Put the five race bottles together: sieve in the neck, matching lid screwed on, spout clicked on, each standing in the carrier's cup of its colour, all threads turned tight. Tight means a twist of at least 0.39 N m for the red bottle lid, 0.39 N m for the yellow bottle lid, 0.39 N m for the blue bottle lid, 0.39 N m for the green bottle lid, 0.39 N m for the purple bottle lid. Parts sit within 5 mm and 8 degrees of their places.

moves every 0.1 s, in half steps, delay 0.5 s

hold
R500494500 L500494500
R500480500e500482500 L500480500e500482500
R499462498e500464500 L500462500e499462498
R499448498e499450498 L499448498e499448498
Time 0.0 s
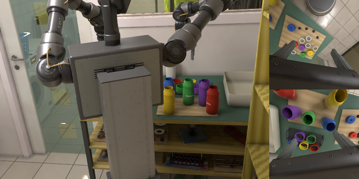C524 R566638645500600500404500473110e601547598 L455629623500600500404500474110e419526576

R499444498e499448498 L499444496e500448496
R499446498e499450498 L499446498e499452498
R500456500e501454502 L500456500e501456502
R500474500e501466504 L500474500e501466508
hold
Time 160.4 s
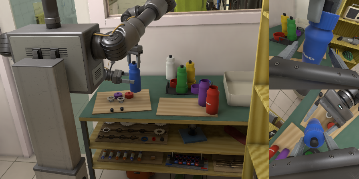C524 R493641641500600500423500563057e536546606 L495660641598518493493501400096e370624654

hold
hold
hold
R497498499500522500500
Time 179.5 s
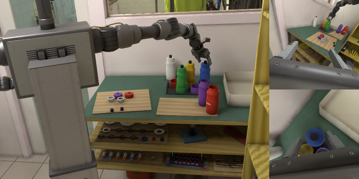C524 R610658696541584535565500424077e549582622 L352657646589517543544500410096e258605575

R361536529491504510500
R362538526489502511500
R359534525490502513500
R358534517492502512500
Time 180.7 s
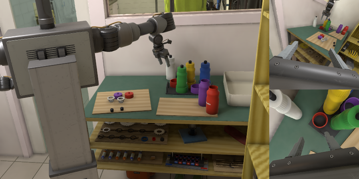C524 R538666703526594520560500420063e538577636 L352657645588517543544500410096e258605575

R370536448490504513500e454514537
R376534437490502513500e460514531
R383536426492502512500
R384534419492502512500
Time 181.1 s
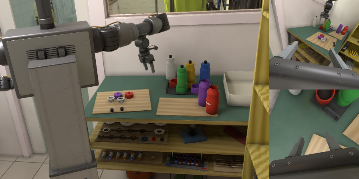C524 R512673698519597515559501419063e531580643 L352657645588517543544500410096e258605575

R385534414492504512500
R386534414492504512500
R388534413492502512500
R398530422493502509500e444532526
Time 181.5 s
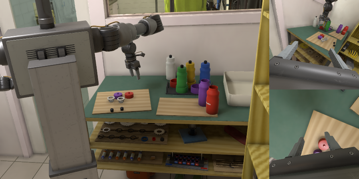C524 R488680686512599509557500418063e523584650 L352658645589517543544500410096e258605575

R413526433493502509500e449526522
R436518452
R460512469496500506500
R482504486
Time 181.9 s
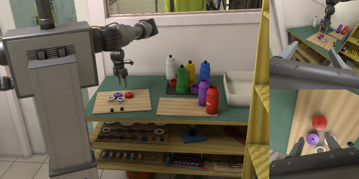C524 R466686670505600504556501417063e515590655 L352657645588517543544500410096e258605575

hold
R499500498
hold
hold
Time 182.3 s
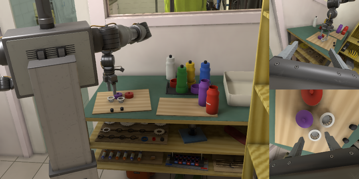C524 R452690660500600501555500416063e506594658 L352657645589517543544500410096e258605575

R500510500500502500500
R501520502
R501532502
R501536502
R500534500499500498500
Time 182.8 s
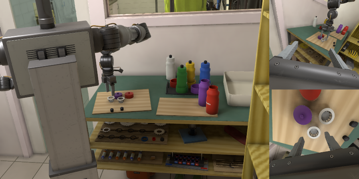C524 R451691659500600500555500416063e506595658 L352657645589517543544500410096e258605575

R499524498499500498481
R498514501
R500508500
R500504500
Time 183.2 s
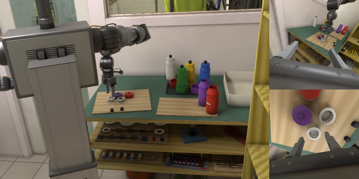C524 R451695660500600500554500416063e505598658 L352657645588517543544500410096e258605575

R502502499
hold
hold
hold
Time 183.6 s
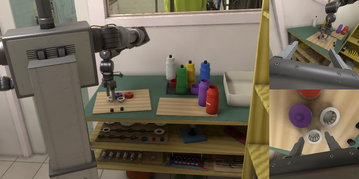C524 R451699660500600499554499416054e504601658 L352657645589517543544500410096e258605575

hold
R502490499
R502474499
R506446504501498502500
R513428510500492500500
R533426524500482500500
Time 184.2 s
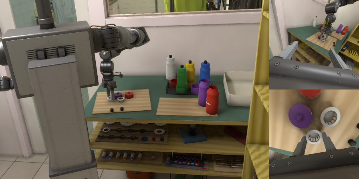C524 R451699660500600500554499416047e504601658 L352657645589517543544500410096e258605575

R553442537500472500500e548444485
R578456555500462500500
R595466568500454500500
R602470574500450500500
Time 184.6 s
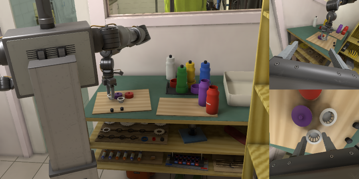C524 R452691660500600500556500417047e507595658 L352657645589517543544500410096e258605575

R601472572500448500500
R592474565500452500500
R578478555500460500500
R555484541502472499500
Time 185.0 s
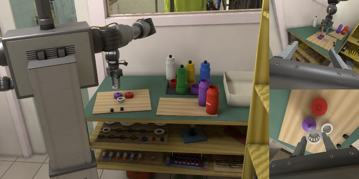C524 R465681670500600500573500432047e517586653 L352657645589517543544500410096e258605575

R536490527502480499500
R517496510
hold
hold
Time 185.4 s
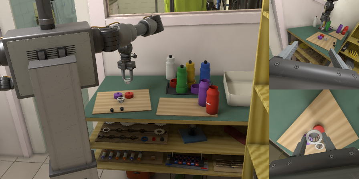C524 R483676682500600499591500458047e526582648 L352657645588517543544500410096e258605575

hold
hold
hold
hold
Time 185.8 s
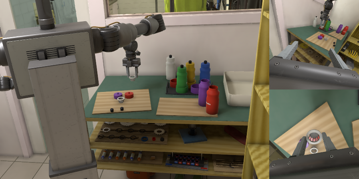C524 R488675685500600500594500466047e527581646 L352657645588517543544500410096e258605575

R498500501
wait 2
R500500500
hold
B500500497
B500500487
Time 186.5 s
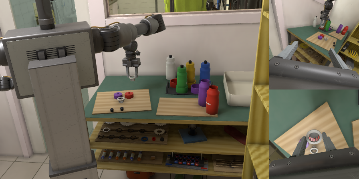C524 R488675686500600500594500466047e527581647 L352657645589517543544500410096e258605575

B500500471
R504500499 L504500500 B500500455
R508502499 B500500442
B500500434
L504498500 B500500428
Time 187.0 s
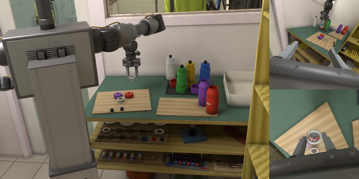C524 R489675685500600500594500465047e528581645 L353657646589517542543500410096e259605577

R501498497 L502498499500502500500 B500500425
B500500424
B500500428
B500500435
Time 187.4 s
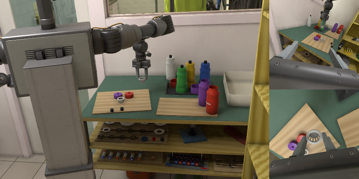C524 R511675671500600500587500451047e543581626 L371657653594517528528500404096e266605600

R498500501 B500500446
B500500458
L496500500 B500500474
R494498502 L494500500500498500500 B500500488
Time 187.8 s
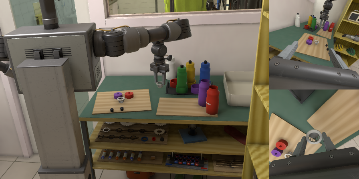C524 R537675646500600500575500433047e559581595 L396657659598517506507500400096e283605629

R495498504 L492502501
hold
L498500501
hold
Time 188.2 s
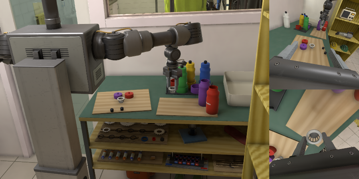C524 R550675628500600500565500424047e565581575 L412657659598517494494500400096e295605644

hold
R511490500500496500500
R520476501500492500500
R542454503500484500500
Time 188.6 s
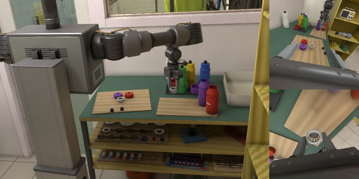C524 R549675628500600500565500424047e565581575 L411657660598517494494500400096e295605645

R561436502500476500500e506454483
R589422503500466500500e504446483
R607420503500458500500e499442492
R623436505500454500500e493452505
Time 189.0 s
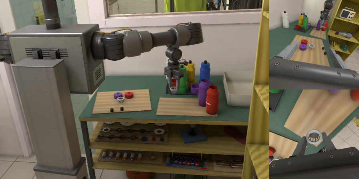C524 R552673629500600500567500426047e565580575 L411657660598518494494500400096e295605645

R628456508500450500500e487464522
R623484507499452498500e484492536
R608504507501456497500
R579514505501468497500
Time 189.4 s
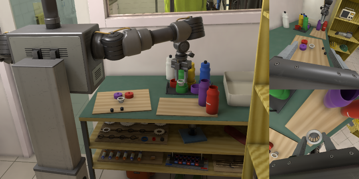C524 R567660629500600500581500441047e566572572 L411657660598517494494500400096e295605645

R552514501499480498500
R524506501499490498500
L497500499
R500500500
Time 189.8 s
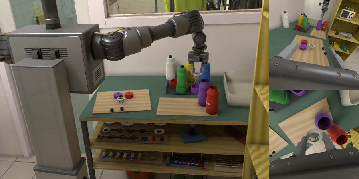C524 R589655630499600500595501468047e563568578 L411657660598517494494500400096e295605644

hold
hold
hold
hold
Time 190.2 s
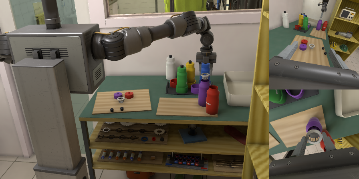C524 R596656630500600500597500477047e561570582 L411657660598518494494500400096e295605645

R499500498
R501500497
R501500497
hold
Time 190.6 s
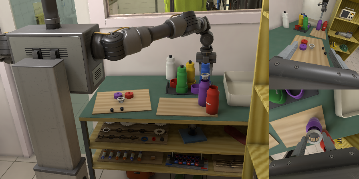C524 R596657630500600500597500477047e561570582 L411657660598518494494500400096e295605644

hold
R498508501
R496518501
R498532501
R500538500
R500534500
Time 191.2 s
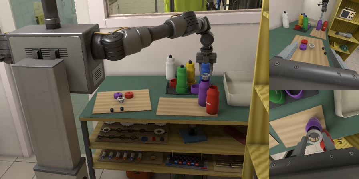C524 R597657630500600500597500477047e561570582 L411657660598517494494500400096e295605644

R500524500
R500512500
R500504500501500502516
hold
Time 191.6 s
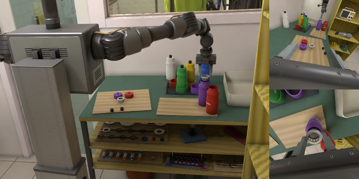C524 R596661630500600500597500477047e561573583 L411657660598517494494500400096e295605644

hold
R500502500
hold
hold
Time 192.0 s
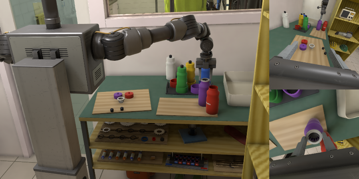C524 R596665630500600500597500477047e561575583 L411657660598517494494500400096e295605644

hold
hold
hold
R500498500
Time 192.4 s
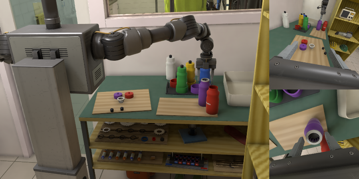C524 R596665630499600500597501477063e561575583 L411657660598518494494500400096e295605644

hold
hold
hold
R498486501499500498500
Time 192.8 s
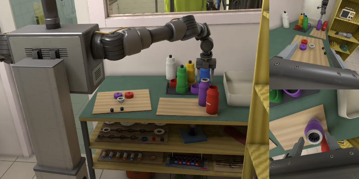C524 R596665630499600500597501477063e561575583 L411657660598517494494500400096e295605644

R493474503499498498500
R468464511499490498500
R436466519500480500511
R400476529500470500500
R375488536500464500500
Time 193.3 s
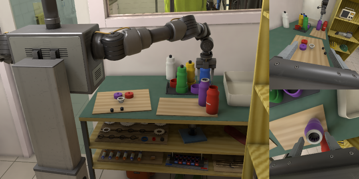C524 R596665630499600500597501477063e561575583 L411657660598517494494500400096e295605644

R362500542500460500500
R362504542500460500500
R362510543500460500500e475490544
R363514541498460501500
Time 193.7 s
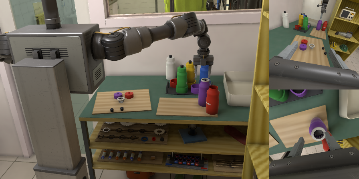C524 R589659633500600500599500485066e562569580 L411657660598517494494500400096e295605644

R362520542499458503500
R362524542499460503500
R363530541501460502500
R366532542500460500500
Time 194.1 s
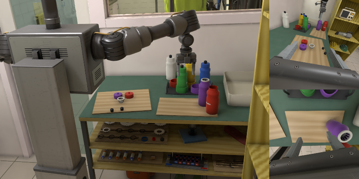C524 R563658641501600500599499511074e560568585 L411657660598517494494500400096e295605644

R367536539500460500500e432514578
R367536539500460500500e422518580
R367542539501462502500e420522575
R369546539501462502500
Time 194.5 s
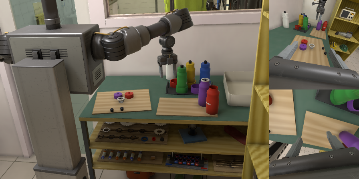C524 R537662649501600500593499537074e551568598 L411657660598517494494500400096e295605644

R374552539501462502500
R375556538500462500500
R375558538500464500500
R377556538500464500500
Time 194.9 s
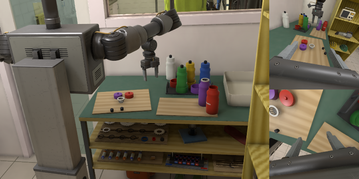C524 R511669657501600500580499561074e537572613 L411657660598517494494500400096e295605644

R385554535501466502500
R400546531503470501500
R429534522502480499500
R456520513502486499500
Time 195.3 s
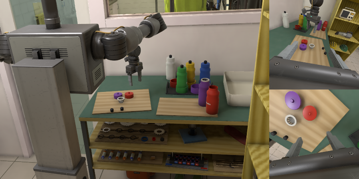C524 R487680665501600500562500579074e518580626 L411657660598518494494500400096e295605644

R479510506
hold
hold
hold
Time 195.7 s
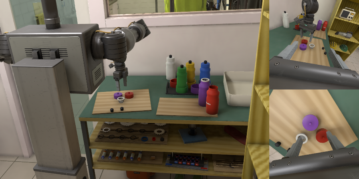C524 R466689671500600500544500590074e498587632 L411657660598517494494500400096e295605644

hold
R500512500
R503526501499500503500
R502546499
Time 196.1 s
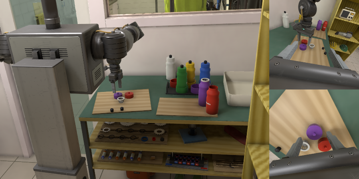C524 R462691672501600500540499592074e495589633 L411657660598517494494500400096e295605644

R503554501
R500548500
R500534500500500500460
R499518498500500500460
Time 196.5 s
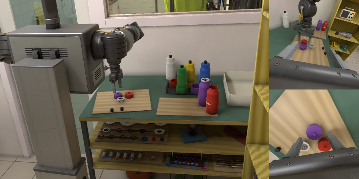C524 R462693672501600500540499592074e495590633 L411657660598517494494500400096e295605644

R499510498502500499460
R502504499502500499460
R502502499500500500460
R502502499500500500490
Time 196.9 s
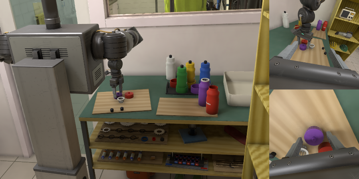C524 R462702673500600500540501592074e492597632 L411657660598518494494500400096e295605644

R502502499500500500490
R502502499500500500490
hold
hold
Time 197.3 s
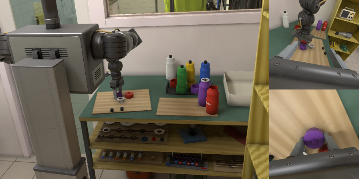C524 R462703673500600500540500592057e492598632 L411657660598517494494500400096e295605644

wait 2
R502488499
R504470499
R519440495
R538420487500502500500
R573410478
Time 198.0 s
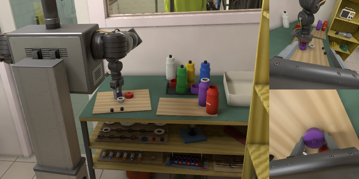C524 R462703673500600500540500592057e492598632 L411657660598517494494500400096e295605644

R600412469
R621422463498502501500e613426460 Le500500500
R628434460498504501500
R632442459
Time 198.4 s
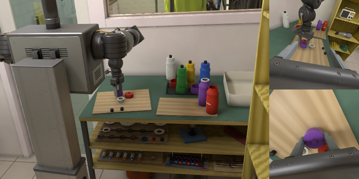C524 R465694672500600500540500592057e498590632 L411657660598517494494500400096e295605645

R632448459
R634452458499502498500
R634456458499504498500
R636458457
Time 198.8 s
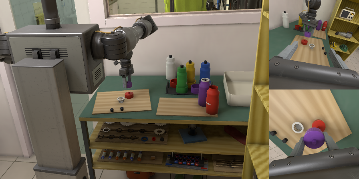C524 R486679665500600500542500591057e519576625 L411657660598517494494500400096e295605644

R636462457498504501500e578484420
R638468457e573492418
R640472458500504500500e564494421
R640476458e556502424
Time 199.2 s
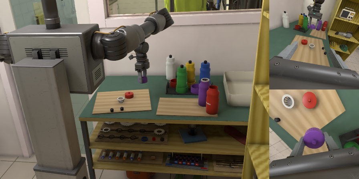C524 R511669657500600500543500590057e538568611 L411657660598517494494500400096e295605644

R640480458e546506432
R640486456499502498500
R640490458499504498500
R640494458
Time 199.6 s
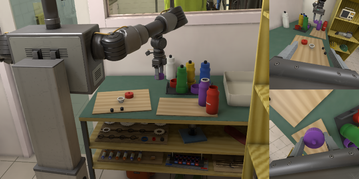C524 R538663649499600500545500589057e552566596 L411657660598518494494500400096e295605644

R638498458500504500500
R626498461
R612500467
R581500477
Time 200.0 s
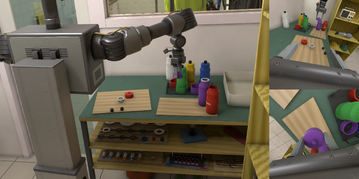C524 R565660640500600500547500589057e560567584 L411657660598518494494500400096e295605644

R554500485
R523498493
R507498497
hold
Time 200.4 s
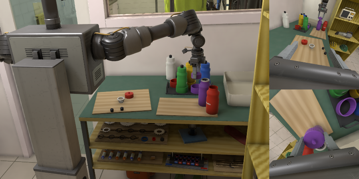C524 R589659632499600500548501588057e561569581 L411657660598518494494500400096e295605644

hold
hold
R501508502502502499500
R501518502
